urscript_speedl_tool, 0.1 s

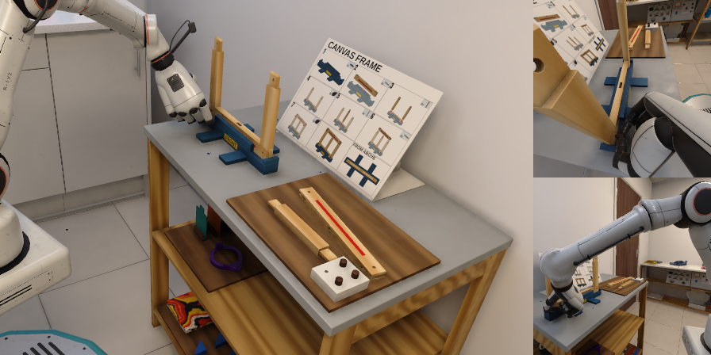R -106 635 1346, 36 76 54, 44 37 -82, 0, tips 23 51 154, 26 80 157, 9 65 88, -15 62 79, -32 60 71. Base. Camera 671, 5 52 85, 99 -10 0

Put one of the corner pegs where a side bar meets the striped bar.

speedl(in_tool([0.000, 0.000, 0.000, 0.00, 0.00, 0.00]), a=5)
rq_move(255)
set_thumb([0.000, 0.000, 0.000])
set_index([0.000, 0.000, 0.000])
set_middle([0.000, 0.000, 0.000])
set_ring([0.000, 0.000, 0.000])
set_little([0.000, 0.000, 0.000])
set_base([0.000, 0.000, 0.00])
